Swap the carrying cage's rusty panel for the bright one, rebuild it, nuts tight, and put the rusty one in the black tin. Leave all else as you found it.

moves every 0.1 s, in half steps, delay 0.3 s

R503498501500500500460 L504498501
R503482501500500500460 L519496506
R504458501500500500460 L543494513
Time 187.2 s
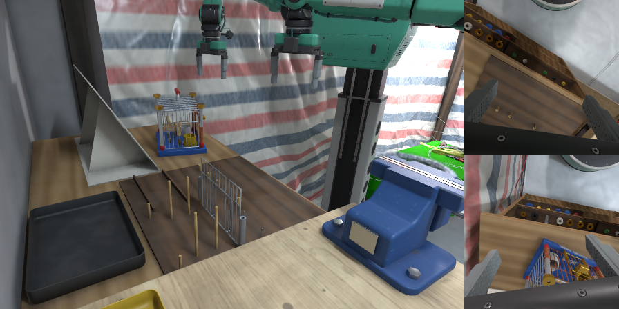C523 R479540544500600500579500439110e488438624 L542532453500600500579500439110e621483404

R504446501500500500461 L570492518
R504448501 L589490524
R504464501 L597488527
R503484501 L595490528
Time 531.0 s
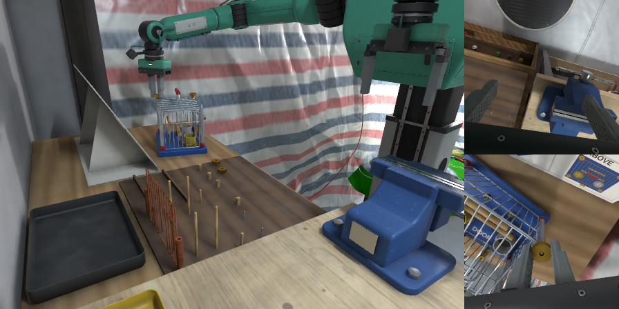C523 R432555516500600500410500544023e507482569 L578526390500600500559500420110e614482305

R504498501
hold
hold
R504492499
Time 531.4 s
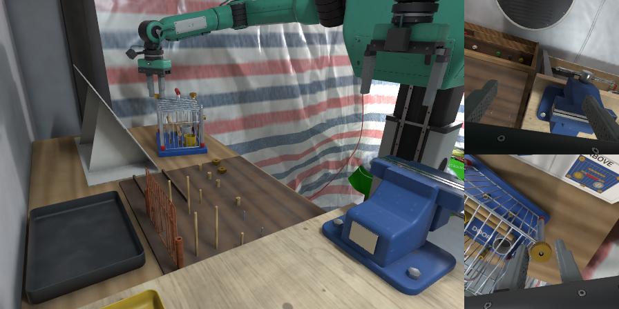C523 R432555516500600500410500544034e507482569 L578526390500600500559500420110e614482304

R503470497500494500500
R506446494500484500500
R521438480500478500500
R535442462500474500500
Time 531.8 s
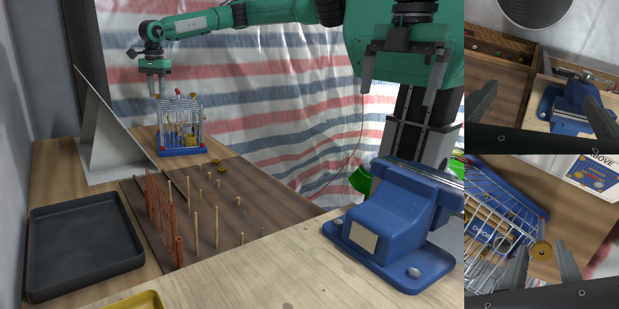C523 R432554516501600500410500543034e507482569 L578526390500600500559500420110e614482305

R550458442500470500500
R561474427500466500503
R568490421500468500500
R571502418500470500500
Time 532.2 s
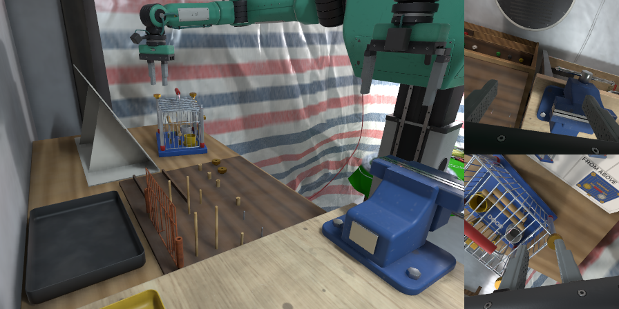C523 R437542510500600500404500526034e508480570 L578526390500600500559500420110e614482305

R571510418499474498500
R573512417499474498500
R571512418500474500500e472518468
R571512418500474500500
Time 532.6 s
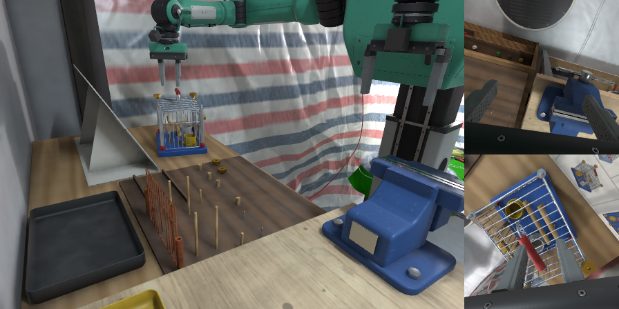C523 R451541492500600500400500503037e506482568 L578526390500600500559500420110e614482305

R567512419497474499500
R570514420497474499500
R571518420500472500500
R570524420500470500500
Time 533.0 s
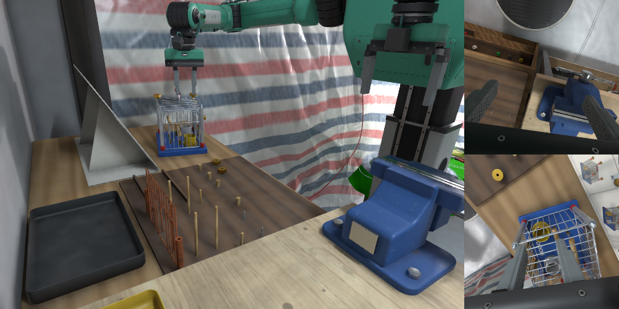C523 R466544474500600501401500483037e501486562 L578526390500600500559500420110e614482305

R565534424500470500500
R563542427500470500500
R557554433500468500500
R550568442498466501500
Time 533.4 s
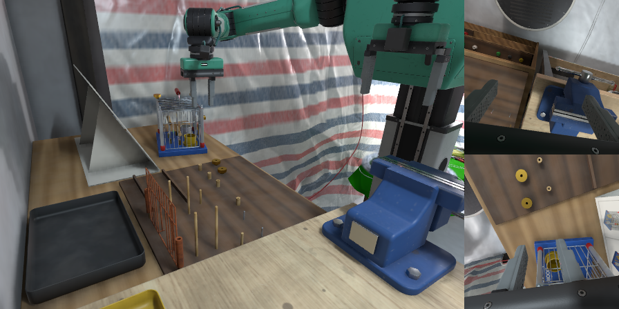C523 R480549456500600500408500462037e494493550 L578526390500600500559500420110e614482305

R540580456498466501500e492540452
R529584469500470500500e496536465
R517572483499478498500
R508554493497484499500
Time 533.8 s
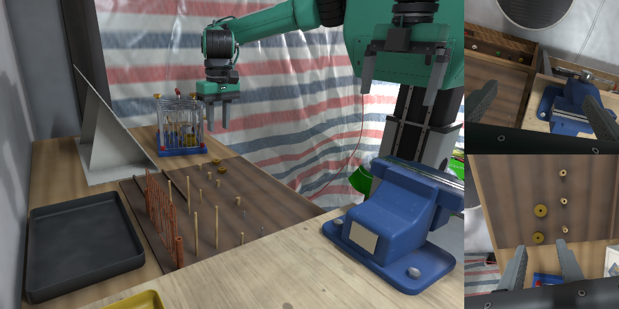C523 R492563442500600500420500440037e489503536 L578526390500600500559500420110e614482305

R504528499498492501500
hold
hold
hold
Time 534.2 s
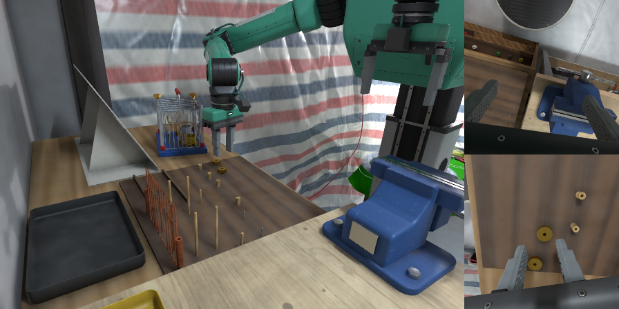C523 R495578439501600500430500428037e489510531 L578526390500600500559500420110e614482305

R497514497
R494530496
R497538497
R499538498501502502500
R502534499
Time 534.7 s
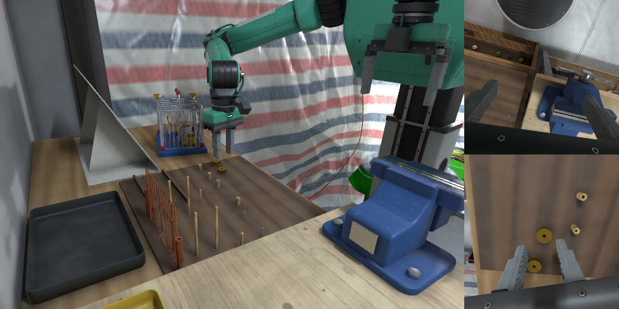C523 R494579438500600500430500428037e489511531 L578526390500600500559500420110e614482305

R503530501
R503516501
R502504499
R502498499
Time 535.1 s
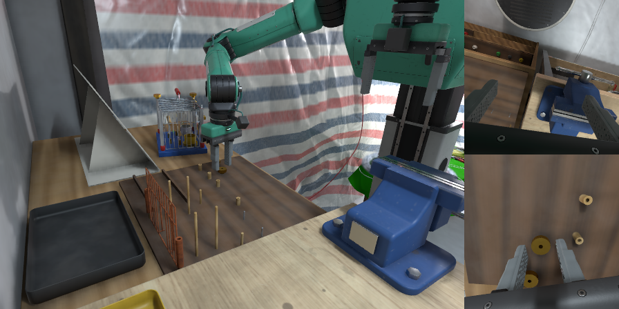C523 R493588438500600500430500429037e490514529 L578526390500600500559500420110e614482305

hold
R503498501500500500480
hold
hold
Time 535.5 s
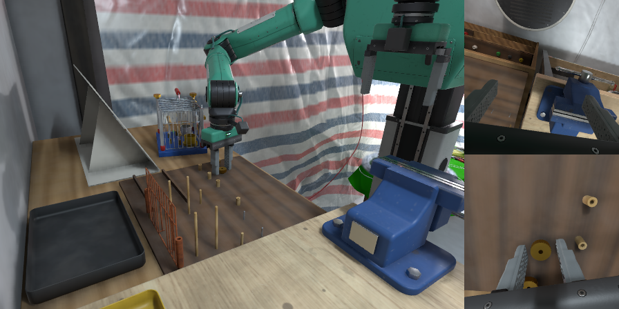C523 R493590438500600500430500429037e490515529 L578526390500600500559500420110e614482305

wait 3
R502498499500500500490
R502494499500496500500
R502472499500486500500
R501448502500476500500
R498436505500466500500
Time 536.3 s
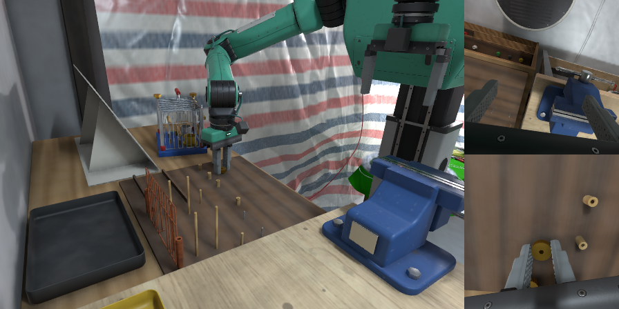C523 R494590438500600500430500429024e490515529 L578526390500600500559500420110e614482305

R489432510500460500500
R468430524500454500500
R447432538500446500500
R436440546500444500500
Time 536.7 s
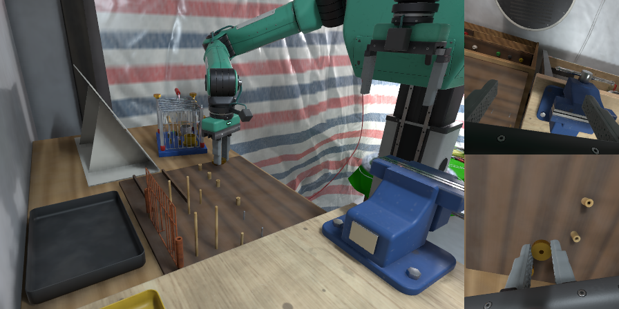C523 R493581438500600500443500418024e489511530 L578526390500600500559500420110e614482305

R431448550500446500500
R427450551500448500500
R427450551503448501500
R429450551503448501500
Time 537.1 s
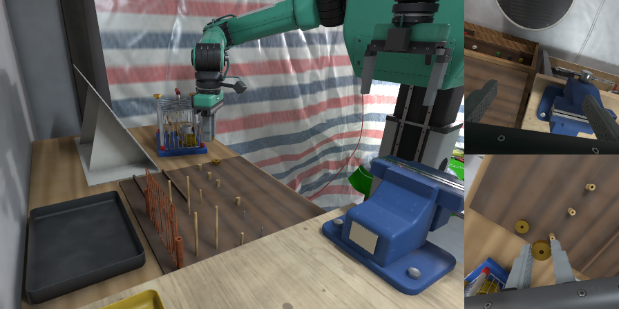C523 R483567446500600500478500402024e489501538 L578526390500600500559500420110e614482305

R429450551500448500500
R427450551500446500500
R429454551501446502500
R434462547501448502500
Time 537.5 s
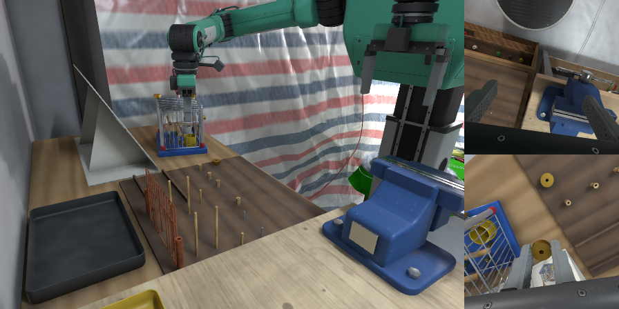C523 R466557457500600500518500402024e491493546 L578526390500600500559500420110e614482305

R444472541501450502500
R463492528500460500500
R480508516500472500500e496496495
R493510505501484502500
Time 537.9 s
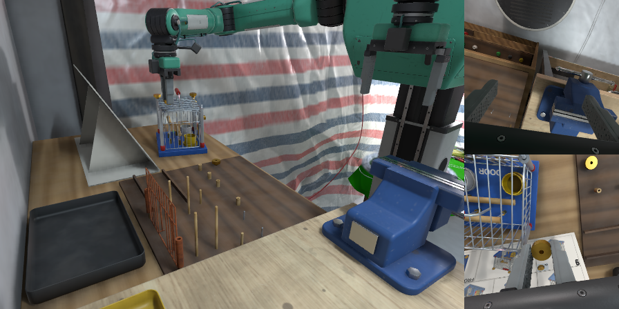C523 R451547468500600500555500416024e493488551 L578526390500600500559500420110e614482305

hold
hold
R504496501
hold
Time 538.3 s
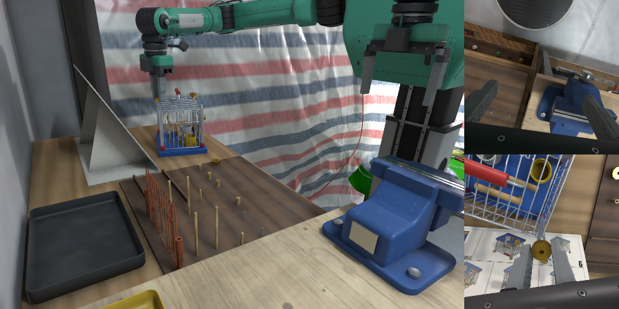C523 R444548472500600500572500431024e493487552 L578526390500600500559500420110e614482305

hold
R504500499
R502504499
R501508497
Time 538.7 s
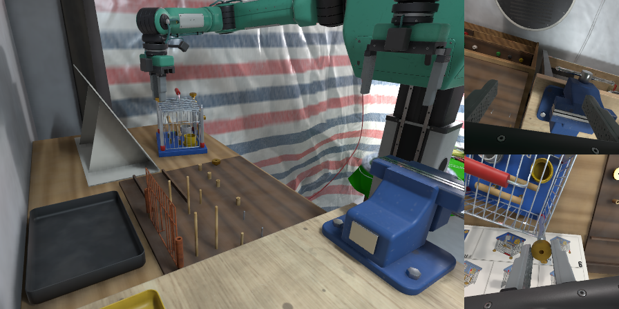C523 R445548472500600500572500431024e494487552 L578526390500600500559500420110e614482305

R501508497
R502508499
R503508501
R504508501
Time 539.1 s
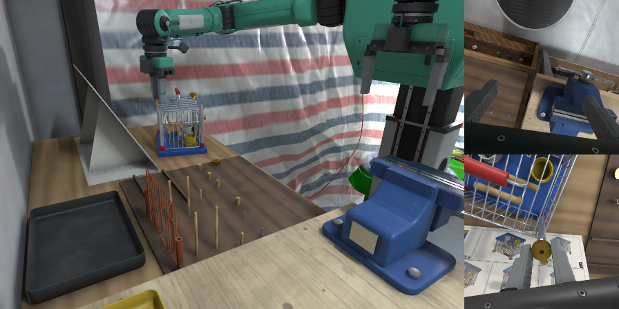C523 R444549472500600500572500431024e493487552 L578526390500600500559500420110e614482305

R504508499
R504508499
R502510499
R503506501
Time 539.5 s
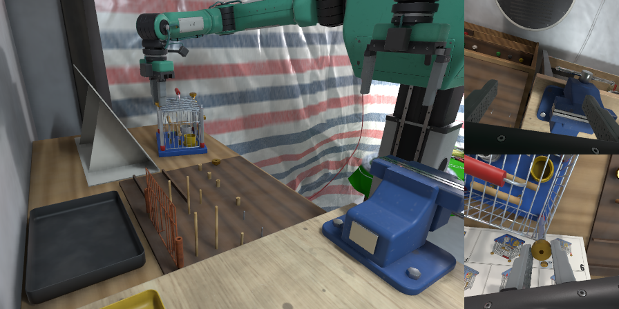C523 R444551472500600500572500431024e493488551 L578526390500600500559500420110e614482305

hold
hold
R503500501500550500500
R503500501500600500500
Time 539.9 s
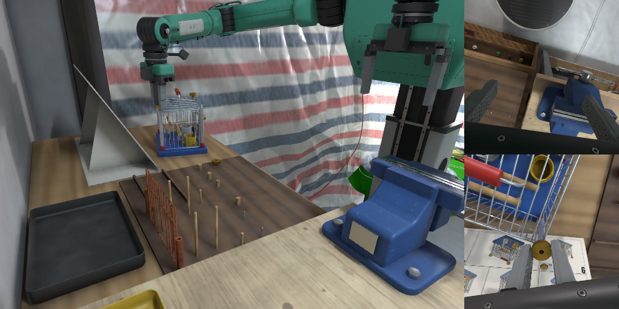C523 R444553472500600500572500431024e493489551 L578526390500600500559500420110e614482305

R504500499500616500500
R504500499500618500500
R504500499500620500500
R504500499500620500500e499500498
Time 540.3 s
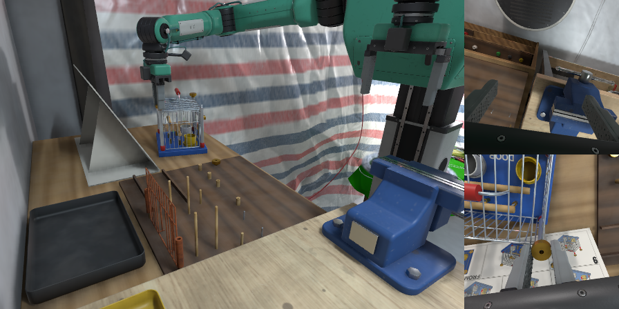C523 R444553472500600500543500410024e493489551 L578526390500600500559500420110e614482305

R504500499500620500500
R504500499500618500500
R504500499500618500500
R504500499500618500500
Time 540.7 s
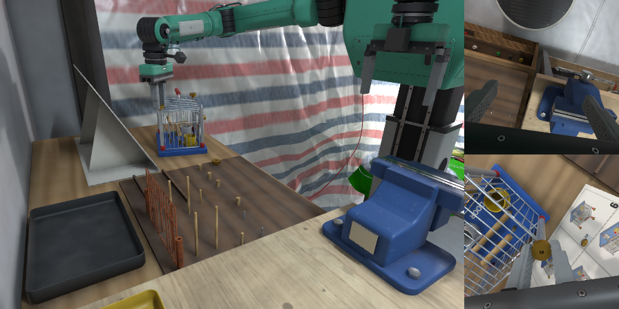C523 R444553472500600500457500410024e494490551 L578526390500600500559500420110e614482305

R504500499500620500500
R502500499500620500500e496500495
R501500497500618500500
R501500497500618500500
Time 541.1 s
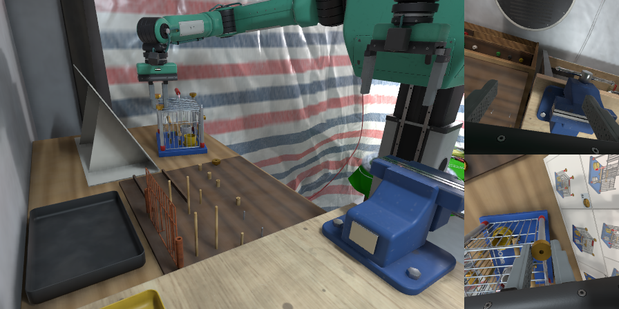C523 R444553472500600500403500476024e494490551 L578526390500600500559500420110e614482305

R501500497500620500500
R501500497500620500500
R501500497500618500500
R502500499500618500500
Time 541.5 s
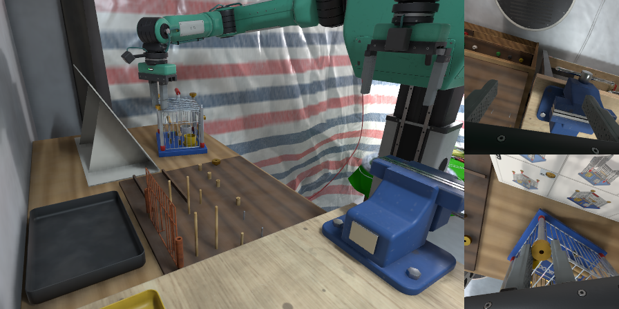C523 R445554472500600500420500561024e494491551 L578526390500600500559500420110e614482305

R502500499500618500500e499502498
R502500499500618500500
R502500499500620500500
R502500499500618500500
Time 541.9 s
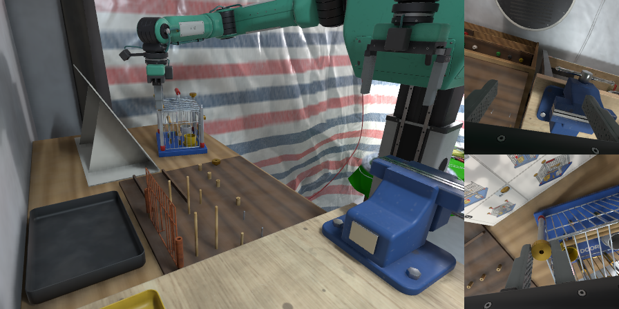C523 R445554472500600500498500600024e494492551 L578526390500600500559500420110e614482305

R502500499500618500500
R502500499500618500500e495498493
R502500499500618500500
R502500499500610500500
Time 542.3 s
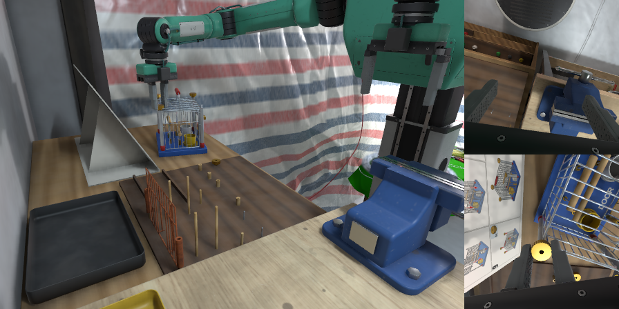C523 R445554472500600500577500564024e494492551 L578526390500600500559500420110e614482305

R502500499500568500500
R502500499500526500500
hold
hold
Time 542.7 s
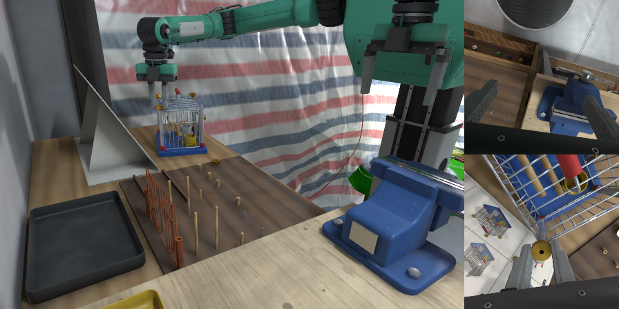C523 R444554472500600500599500484024e494492551 L578526390500600500559500420110e614482305

R503500501500450500510
R503500501500400500508
R502498499500380500500
R504496499500380500500
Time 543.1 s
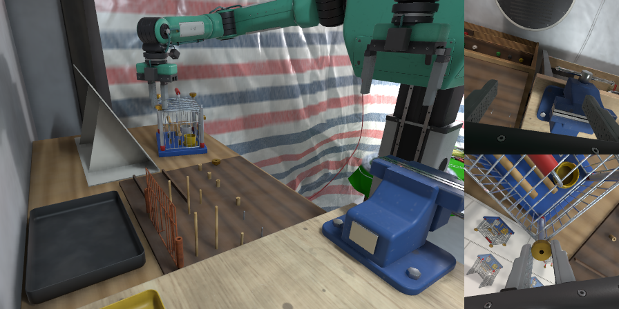C523 R444554472500600500596500472024e494492551 L578526390500600500559500420110e614482305

R504496499500382500500
R504498499500382500500
R502498499498382501500
R502498499498384501500e497494497
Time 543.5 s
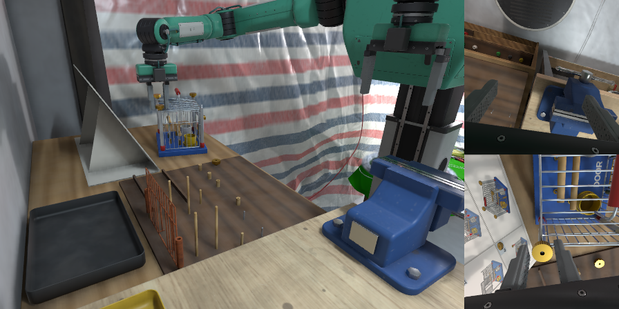C523 R444554472500600500586500552032e494492551 L578526390500600500559500420110e614482305

R503496501500384500500
R504496501501382502500
R504498499498384501500
R502498499498382501500
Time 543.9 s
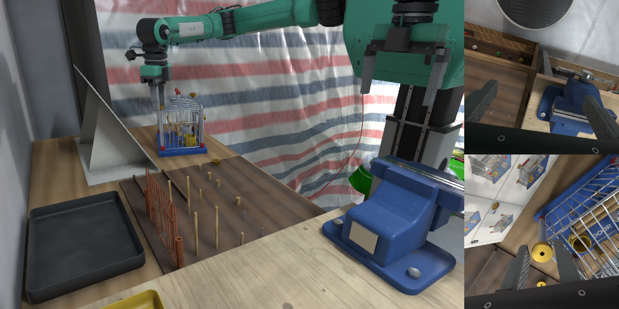C523 R444554472501600500513500599032e494492551 L578526390500600500559500420110e614482305

R502498499500380500500
R504498501500382500500
R504496501498382501500e497492497
R503496501498382501500
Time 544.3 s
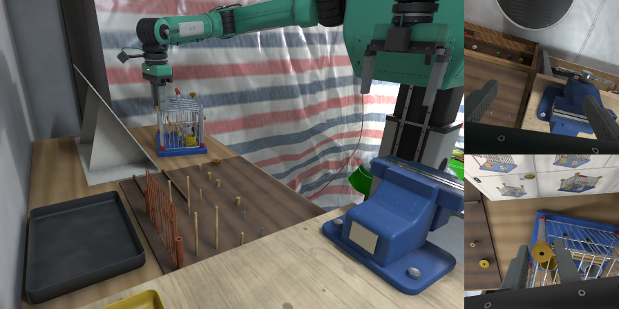C523 R444554472500600500431500572032e494491551 L578526390500600500559500420110e614482305

R502496499500380500500
R504500499500382500500
R502498499498384501500
R502498499498382501500
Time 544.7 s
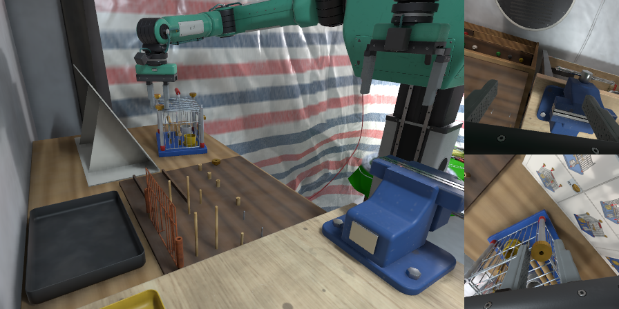C523 R444554472500600500400500491032e494490551 L578526390500600500559500420110e614482305

R503496501501382502500
R504498501501382502500
R504498499500380500500e497494497
R502498499500382500500
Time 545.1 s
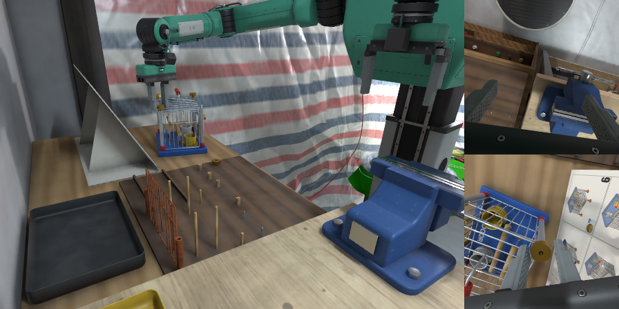C523 R444554472501600500445500417032e494490551 L578526390500600500559500420110e614482305

R502496499500380500500
R504496501500390500500
R502496499500432500500
R502496499500476500500
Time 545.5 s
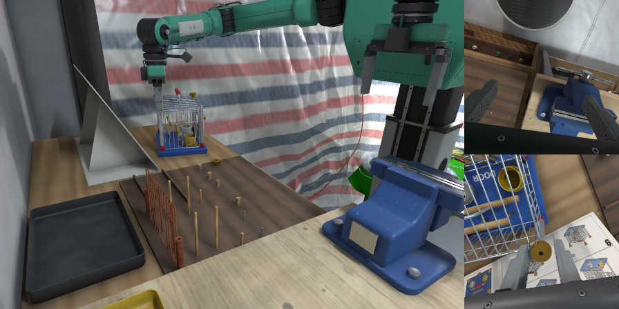C523 R444554472500600500531500405032e493489551 L578526390500600500559500420110e614482305

hold
hold
R503498501500550500484
R503498501500600500500
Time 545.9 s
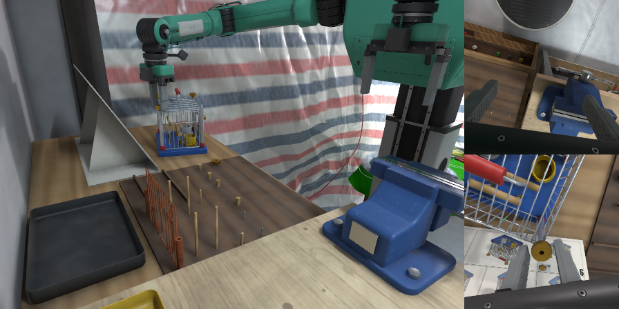C523 R444554472501600500575500434032e493489551 L578526390500600500559500420110e614482305

R504498501501618502500
R504498501500618500500e495498493
R504498499500618500500
R504498499502618499500
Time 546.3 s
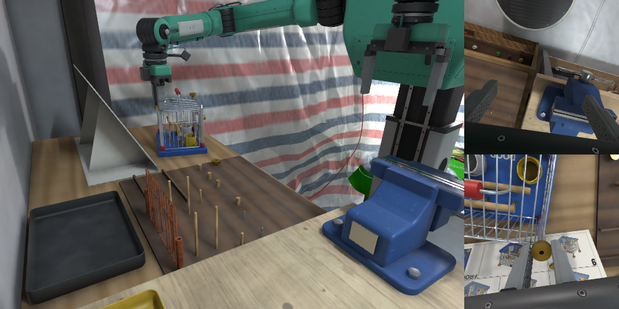C523 R444554472501600500546500411024e493490551 L578526390500600500559500420110e614482305

R504498499502618499500
R504498499500620500500
R504498499500618500500
R504498499500618500500
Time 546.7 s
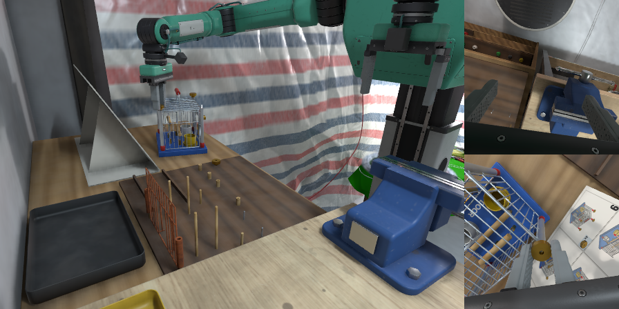C523 R444554472500600500460500408024e493489551 L578526390500600500559500420110e614482305

R504498499500618500500
R504498499500618500500e495500493
R501498497500618500500
R501498497500618500500
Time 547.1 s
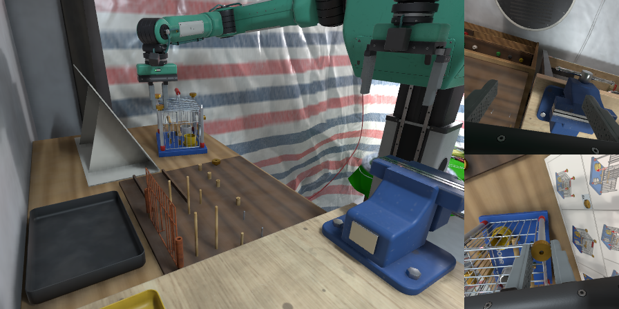C523 R444554472500600500403500475024e494491551 L578526390500600500559500420110e614482305

R502498499500620500500
R502498499500618500500
R502498499500618500500
R502498499500618500500e495498493
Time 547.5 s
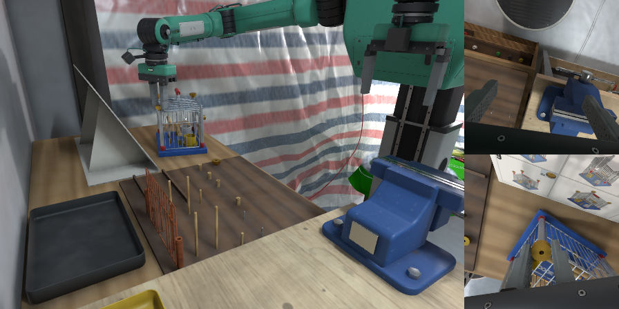C523 R444554472500600500420500560024e494491551 L578526390500600500559500420110e614482305

R502498499500618500500
R502498499500620500500
R502498499500620500500
R502498499500618500500
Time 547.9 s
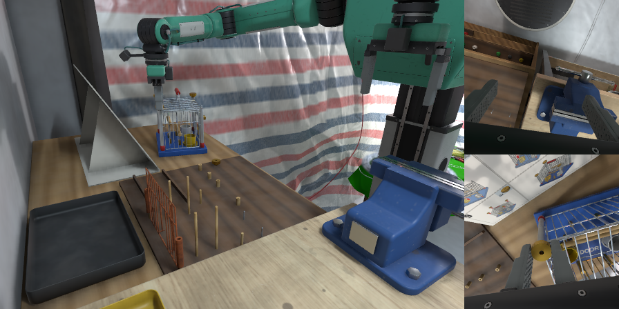C523 R445554472500600500496500600024e494491551 L578526390500600500559500420110e614482305

R502498499500620500500
R502498499500618500500
R502498499499618498500
R503498501499612498500
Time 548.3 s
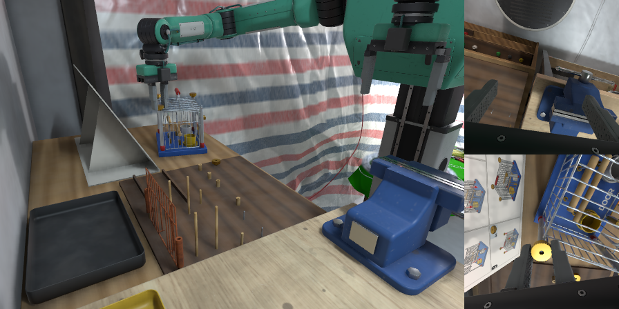C523 R444554472500600500576500565024e494492551 L578526390500600500559500420110e614482305

R503498501500570500500
hold
hold
hold
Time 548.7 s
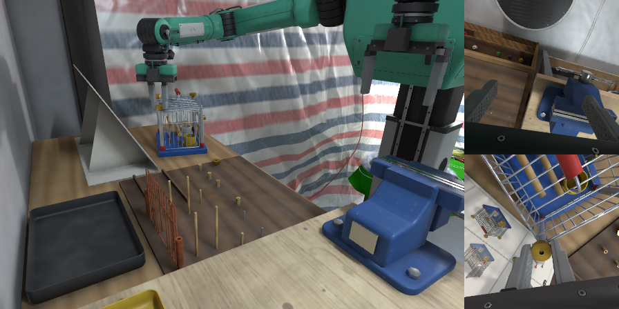C523 R444554472500600500599500483024e494493551 L578526390500600500559500420110e614482305

R503498501500450500510e497494497
R503498501500400500508
R502498499500384500500
R504498499500382500500
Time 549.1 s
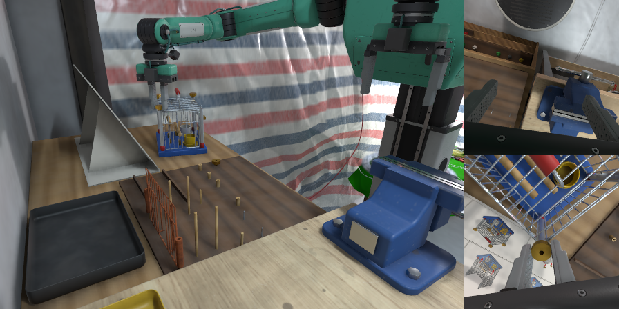C523 R444554472500600500596500473024e494493551 L578526390500600500559500420110e614482305

R504496499501380502500
R504496499501380502500
R504496499500382500500
R502498499500382500500e497494497
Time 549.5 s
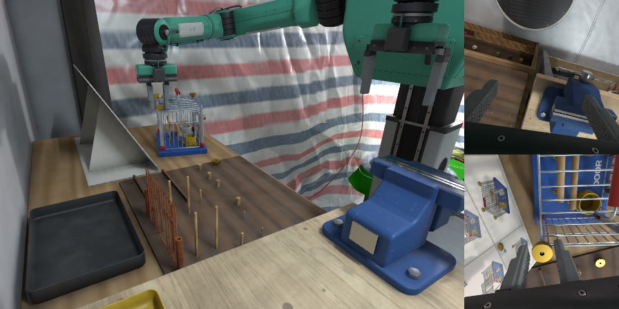C523 R444554472501600500586499550032e494492551 L578526390500600500559500420110e614482305

R503498501498382501500
R503496501498382501500
R504498499500382500500
R504498499500382500500
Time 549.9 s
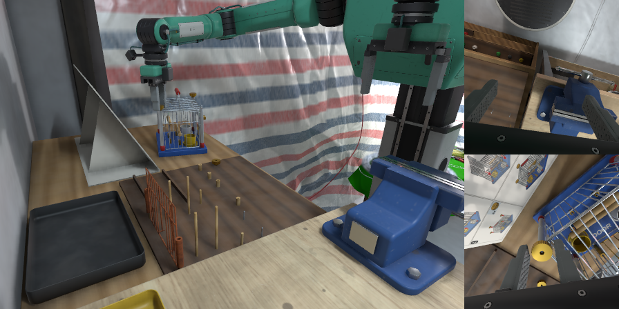C523 R444554472500600500514499599032e494492551 L578526390500600500559500420110e614482305

R504498499500382500500
R503496501498382501500
R503496501498380501500e497492497
R503498501500382500500
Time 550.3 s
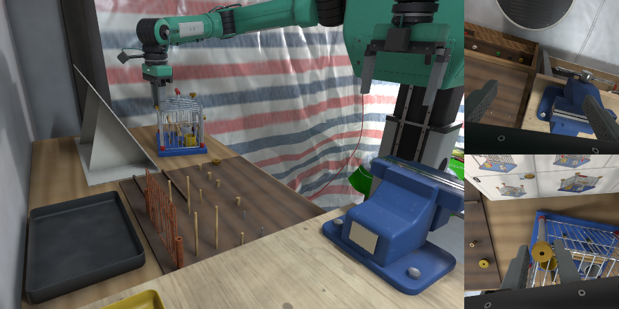C523 R444554472501600500431500572032e494491551 L578526390500600500559500420110e614482305

R502496499500382500500
R504498499500380500500
R504498499498384501500
R504498499498384501500
